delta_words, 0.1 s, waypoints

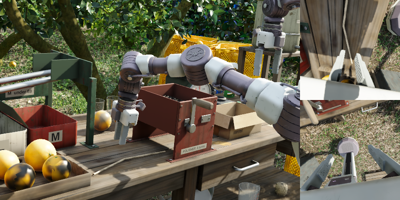R 439 256 1539, 0 100 0, 75 0 66, 104. L -65 540 1466, -11 99 9, 53 14 -84, 28. Camera 1461, 2 25 97, 100 -8 0

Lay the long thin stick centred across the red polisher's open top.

R right 0 L left 4 down 7 away 5 tipaway 1 ccw 6
